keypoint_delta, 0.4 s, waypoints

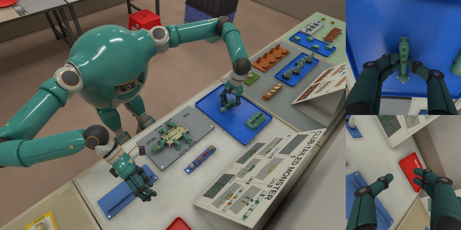R -57 644 195, 64 64 -42, 12 -63 -77, 43, tips 0 -31 146, 12 29 147, -12 30 147. L 304 752 657, 0 100 -1, 70 -1 -71, 11, tips 0 15 145, 12 -15 147, -12 -12 147. Base. Camera 777, 2 79 61, 100 -3 0

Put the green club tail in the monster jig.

R500500500500497497499503503t500501500i500500500m500500500 L492472494491501508512500496t500494498i500504499m500503499
